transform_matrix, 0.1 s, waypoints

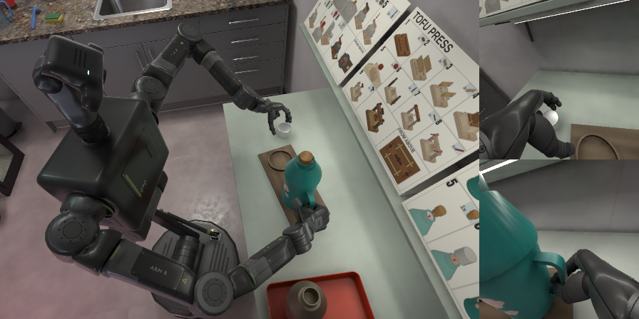R 553 112 896, -24 67 -71, 94 34 0, 0, tips 14 40 123, 23 47 124, 6 49 125, -10 41 61, -21 40 55. L 416 430 958, 36 -25 -90, -58 -82 0, 74, tips 15 -2 125, 24 -91 126, 6 -91 125, -10 -41 67, -21 -39 60. Base. Camera 445 -368 1849, -15 56 -82, 98 17 -7
right matrix: -0.243 0.939 -0.242 0.553 0.663 0.343 0.666 0.112 0.708 0.002 -0.706 0.896; gripper: 0.000; thumb: 0.014 0.040 0.123; index: 0.023 0.047 0.124; middle: 0.006 0.049 0.125; ring: -0.010 0.041 0.061; little: -0.021 0.040 0.055
left matrix: 0.734 -0.579 0.356 0.416 -0.520 -0.815 -0.255 0.430 0.438 0.002 -0.899 0.958; gripper: 0.074; thumb: 0.015 -0.002 0.125; index: 0.024 -0.091 0.126; middle: 0.006 -0.091 0.125; ring: -0.010 -0.041 0.067; little: -0.021 -0.039 0.060
base: 0.000 0.000 0.000

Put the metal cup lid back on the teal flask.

right matrix: -0.243 0.939 -0.242 0.552 0.663 0.343 0.666 0.112 0.708 0.001 -0.706 0.895; thumb: 0.014 0.043 0.122; index: 0.024 0.049 0.124; middle: 0.006 0.048 0.124; ring: -0.010 0.041 0.060; little: -0.021 0.040 0.056
left matrix: 0.811 -0.473 0.343 0.413 -0.436 -0.881 -0.185 0.494 0.389 0.000 -0.921 0.916; gripper: 0.075; index: 0.024 -0.091 0.125
base: 0.001 0.000 0.000
